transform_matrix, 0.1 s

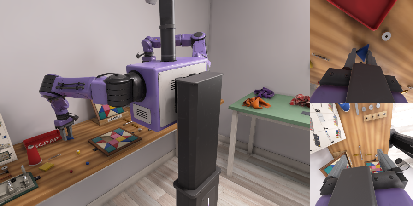R 511 -301 332, 0 0 -100, -100 -1 0, 94. L 611 302 36, 0 0 -100, 34 -94 0, 33. Base. Camera -496 593 577, 69 -64 -33, -69 -72 -5
right matrix: 0.009 -1.000 -0.001 0.511 -1.000 -0.009 -0.002 -0.301 0.002 0.001 -1.000 0.332; gripper: 0.094
left matrix: 0.940 0.341 0.003 0.611 0.341 -0.940 0.003 0.302 0.004 -0.001 -1.000 0.036; gripper: 0.033
base: 0.000 0.000 0.000

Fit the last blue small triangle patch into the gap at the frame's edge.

right matrix: 0.009 -1.000 -0.001 0.510 -1.000 -0.009 -0.002 -0.301 0.002 0.001 -1.000 0.333
left matrix: 0.937 0.349 0.000 0.602 0.349 -0.937 -0.002 0.293 -0.001 0.001 -1.000 0.091; gripper: 0.027
